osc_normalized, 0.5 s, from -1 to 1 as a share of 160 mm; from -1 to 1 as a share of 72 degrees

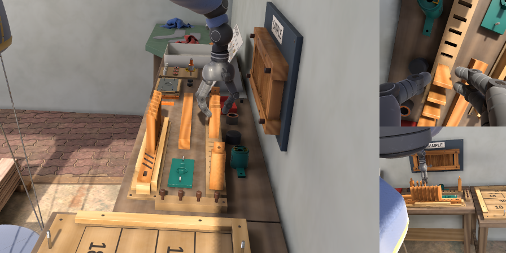R 950 -26 124, 1 1 -100, -96 -28 -1, 42, tips 0 -33 177, 15 31 178, -15 32 178. Base. Camera 909 -1468 698, -3 91 -41, 100 5 4

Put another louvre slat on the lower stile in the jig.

[-0.003, 0.002, -0.027, 0.000, 0.000, 0.000, 0.58, 0.000, 0.033, -0.006, 0.000, -0.019, -0.007, 0.000, -0.025, -0.006, 0.000, 0.000, 0.000]
